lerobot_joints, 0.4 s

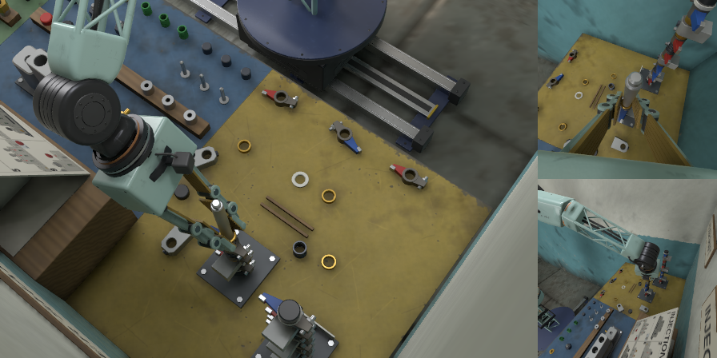R joints -21 63 58 35 60 -102, 940 539 209, -14 48 -86, 97 26 -1, 27. Torso joints 230. Camera 1136 862 1223, -28 -29 -91, -62 78 -6
{"j1.pos": -21.4, "j2.pos": 63.5, "j3.pos": 57.9, "j4.pos": 35.1, "j5.pos": 60.4, "j6.pos": -101.7, "grip.pos": 15, "t1.pos": 230.2}

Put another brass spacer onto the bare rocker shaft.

{"j1.pos": -21.5, "j2.pos": 64.7, "j3.pos": 58.6, "j4.pos": 35.7, "j5.pos": 58.5, "j6.pos": -102.8, "grip.pos": 24, "t1.pos": 230.3}
